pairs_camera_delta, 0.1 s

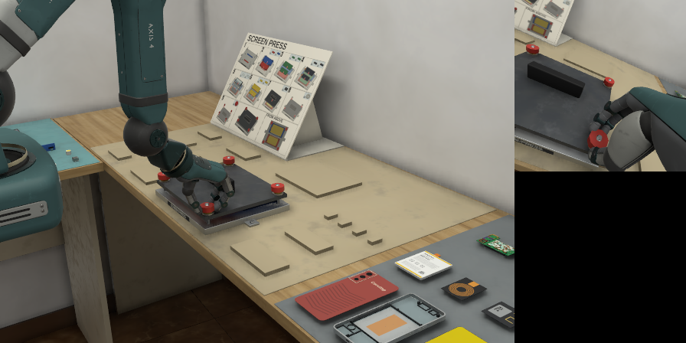R -103 66 1254, -6 78 63, 93 -19 32, 18, tips 8 31 123, 25 61 125, 6 67 125. Base. Camera 568, -3 -93 -36

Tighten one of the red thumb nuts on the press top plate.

position x=+3 y=+2 z=-4 rotation rx=+11.4 ry=+9.6 rz=+7.4 grip=-15 thumb thumb_x=+14 thumb_y=+19 thumb_z=-5 index index_x=-2 index_y=-6 index_z=-2 middle middle_x=-1 middle_y=-13 middle_z=-5 | base forward=+0 left=+0 turn_left=+0.0
